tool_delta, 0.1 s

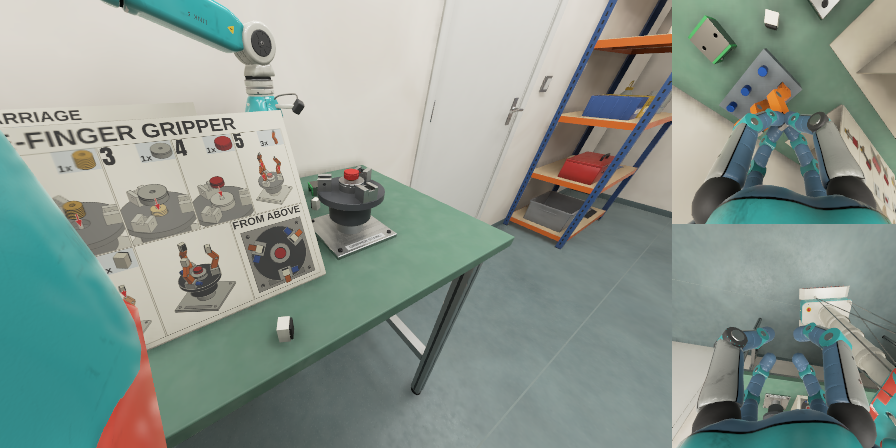R 457 -8 -84, 0 100 0, -100 0 4, 33, tips 0 -23 123, 23 0 123, 0 23 123, -23 0 123. L -166 161 573, 0 100 0, 50 0 -87, 6, tips 0 9 123, 8 0 123, 0 -11 123, -8 0 123. Base. Head 44 33. Camera 314, 0 55 84, 100 0 0

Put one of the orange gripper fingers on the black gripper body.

R500500500500500500501t500501500i500500500m500500500r500500500 L499500483500500500494t500491495i486500492m500514492r513500492 B500500500
